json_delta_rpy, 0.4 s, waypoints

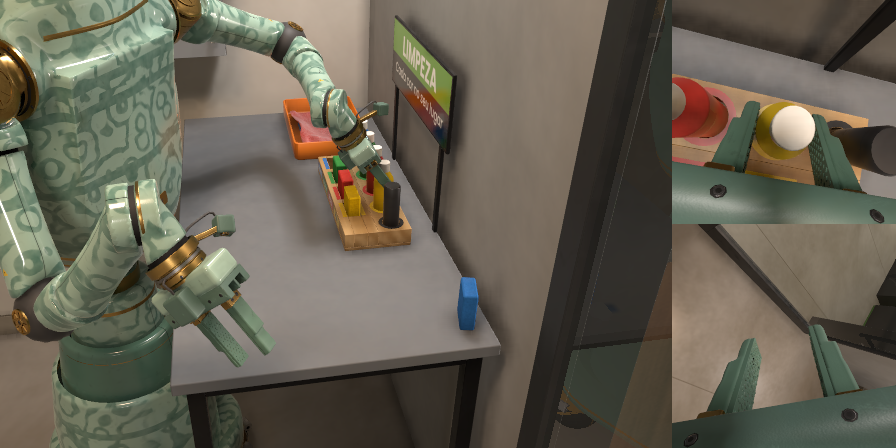R 511 -333 214, 64 0 -77, 77 -1 64, 41. L 476 348 103, 49 30 -82, 52 -85 0, 40. Base. Camera 824 -864 763, -30 80 -52, 94 35 0

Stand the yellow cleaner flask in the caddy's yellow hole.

{"right": {"position": {"x": 0.1, "y": 0.0, "z": -0.1}, "rotation": {"roll": 0.3, "pitch": 0.0, "yaw": -0.6}}, "left": {"position": {"x": 0.0, "y": -0.2, "z": 0.6}, "rotation": {"roll": -0.5, "pitch": 0.0, "yaw": 0.0}, "grip": 0.48}, "base": {"forward": 0.6, "left": -0.3, "turn_left": 0.0}}
